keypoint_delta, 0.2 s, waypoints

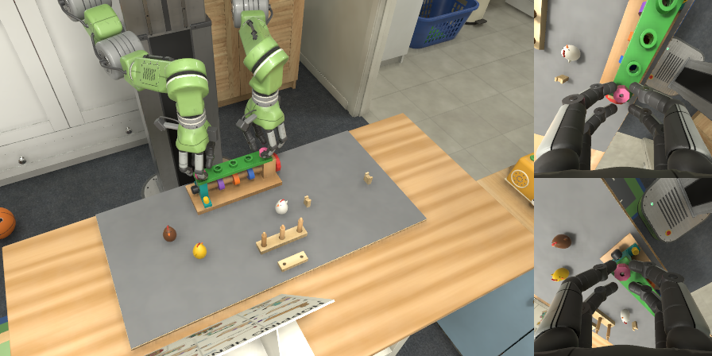R -149 744 687, 0 100 0, 21 0 98, 16, tips 19 -16 146, 18 16 146, -18 16 146, -18 -16 146. L 7 744 765, -1 100 0, -75 0 66, 17, tips 19 16 146, 18 -16 147, -18 -16 147, -18 16 147. Base. Camera 869, 2 75 66, 100 -2 0

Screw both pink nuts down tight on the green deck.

R500499500518499496482499504t500500500i500501500m500500500r500500500 L500500500488499486512499514t500500500i500499500m500499500r500501500 B500500500
